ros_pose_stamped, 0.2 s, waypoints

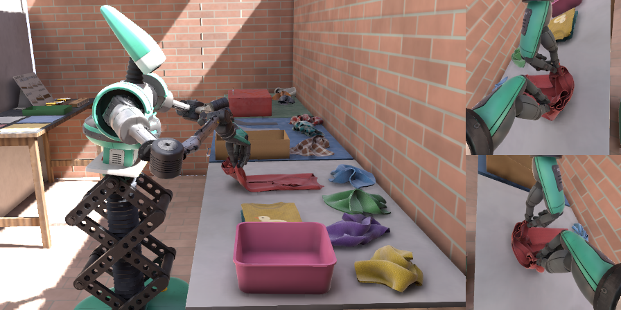R 427 -57 107, 1 0 -100, 64 77 1, 0, tips 16 41 125, 22 52 126, 4 49 125, -13 47 121, -28 49 110. L 423 44 106, 0 0 -100, -67 75 0, 0, tips 14 -38 125, 22 -49 125, 8 -47 125, -12 -47 122, -28 -49 109. Base. Camera 425 -1720 600, 0 96 -27, 100 0 -2
right_pose: {position: {x: 0.4270, y: -0.0573, z: 0.1072}, orientation: {x: 0.340, y: 0.940, z: 0.003, w: 0.003}}
right_gripper: {position: 0.0000}
right_thumb: {thumb_x: 0.0160, thumb_y: 0.0409, thumb_z: 0.1250}
right_index: {index_x: 0.0224, index_y: 0.0520, index_z: 0.1262}
right_middle: {middle_x: 0.0036, middle_y: 0.0489, middle_z: 0.1255}
right_ring: {ring_x: -0.0128, ring_y: 0.0471, ring_z: 0.1214}
right_little: {little_x: -0.0279, little_y: 0.0485, little_z: 0.1096}
left_pose: {position: {x: 0.4228, y: 0.0445, z: 0.1060}, orientation: {x: -0.356, y: 0.934, z: 0.002, w: 0.001}}
left_gripper: {position: 0.0000}
left_thumb: {thumb_x: 0.0144, thumb_y: -0.0382, thumb_z: 0.1249}
left_index: {index_x: 0.0216, index_y: -0.0491, index_z: 0.1253}
left_middle: {middle_x: 0.0075, middle_y: -0.0472, middle_z: 0.1247}
left_ring: {ring_x: -0.0122, ring_y: -0.0466, ring_z: 0.1219}
left_little: {little_x: -0.0279, little_y: -0.0492, little_z: 0.1092}
base: {forward: 0.0000, left: 0.0000, turn_left: 0.000}

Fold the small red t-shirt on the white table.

right_pose: {position: {x: 0.4570, y: -0.0573, z: 0.1272}, orientation: {x: 0.340, y: 0.940, z: 0.004, w: 0.003}}
right_thumb: {thumb_x: 0.0204, thumb_y: 0.0800, thumb_z: 0.1038}
right_index: {index_x: 0.0179, index_y: 0.0263, index_z: 0.1139}
right_middle: {middle_x: 0.0050, middle_y: 0.0382, middle_z: 0.1191}
right_ring: {ring_x: -0.0128, ring_y: 0.0473, ring_z: 0.1214}
right_little: {little_x: -0.0278, little_y: 0.0491, little_z: 0.1095}
left_pose: {position: {x: 0.4528, y: 0.0444, z: 0.1260}, orientation: {x: -0.356, y: 0.934, z: 0.002, w: 0.001}}
left_thumb: {thumb_x: 0.0203, thumb_y: -0.0777, thumb_z: 0.1034}
left_index: {index_x: 0.0182, index_y: -0.0267, index_z: 0.1141}
left_middle: {middle_x: 0.0048, middle_y: -0.0379, middle_z: 0.1192}
left_ring: {ring_x: -0.0122, ring_y: -0.0470, ring_z: 0.1215}
left_little: {little_x: -0.0276, little_y: -0.0500, little_z: 0.1091}
base: {forward: 0.0008, left: 0.0000, turn_left: 0.000}
